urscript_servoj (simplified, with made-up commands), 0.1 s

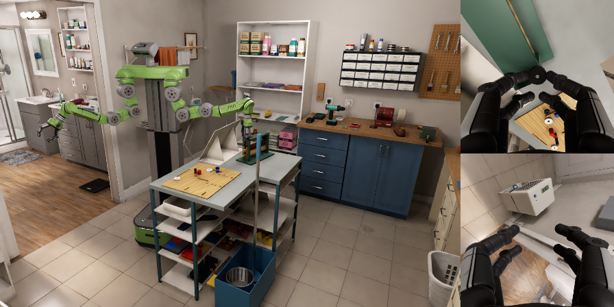R joints 38 -15 80 54 26 -88 25, 546 -554 265, 56 -43 -70, 56 -43 71, 53, tips 19 -34 146, 18 35 146, -18 35 146, -18 -34 146. L joints 99 23 66 17 129 135 -114, -2 730 208, 0 0 -100, 81 59 0, 24, tips 19 20 147, 18 -20 147, -18 -11 144, -18 10 145. Torso joints 761. Base. Camera 2126 1155 896, -91 -24 -35, -25 97 1
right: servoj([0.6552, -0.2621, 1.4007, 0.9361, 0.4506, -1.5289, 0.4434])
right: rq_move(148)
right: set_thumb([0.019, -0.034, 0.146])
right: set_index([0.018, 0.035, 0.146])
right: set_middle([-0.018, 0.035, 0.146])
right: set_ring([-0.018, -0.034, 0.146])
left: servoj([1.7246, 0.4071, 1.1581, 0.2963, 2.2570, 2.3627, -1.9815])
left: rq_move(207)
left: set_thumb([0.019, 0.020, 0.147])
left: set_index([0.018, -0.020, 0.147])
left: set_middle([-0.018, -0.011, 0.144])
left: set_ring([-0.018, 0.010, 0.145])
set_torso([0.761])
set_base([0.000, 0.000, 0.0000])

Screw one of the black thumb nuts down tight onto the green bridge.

right: servoj([0.6554, -0.2550, 1.3842, 0.9511, 0.4539, -1.5369, 0.4462])
right: rq_move(147)
left: servoj([1.7418, 0.3940, 1.1920, 0.2631, 2.2732, 2.3406, -2.4891])
left: rq_move(237)
left: set_thumb([0.019, 0.017, 0.146])
left: set_index([0.018, -0.017, 0.146])
left: set_middle([-0.018, -0.013, 0.145])
left: set_ring([-0.018, 0.012, 0.146])
set_base([0.000, 0.000, -0.0001])
